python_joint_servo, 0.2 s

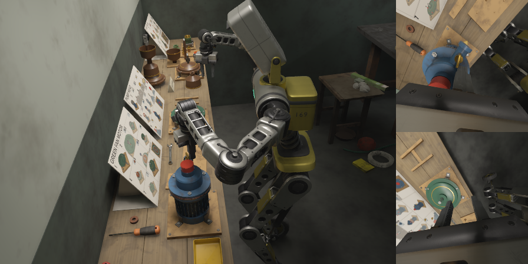R joints 100 89 -80 113 -81 109 -53, 330 -419 282, 0 0 -100, -98 19 0, 44. L joints 96 62 -80 122 101 -101 2, 358 234 258, 0 0 -100, -87 -49 0, 0. Torso joints 394. Base. Camera 195 1229 1064, 11 -81 -57, -99 -8 -8
right.servo_j([1.745, 1.547, -1.389, 1.969, -1.422, 1.897, -0.933])
right.gripper.move(0.044)
left.servo_j([1.677, 1.074, -1.403, 2.135, 1.755, -1.761, 0.029])
left.gripper.move(0.000)
torso.move(0.394)
base.move(0.000, 0.000, 0.000)

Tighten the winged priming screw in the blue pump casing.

right.servo_j([1.744, 1.546, -1.390, 1.967, -1.423, 1.896, -0.934])
left.servo_j([1.700, 1.053, -1.380, 2.105, 1.785, -1.795, -0.050])
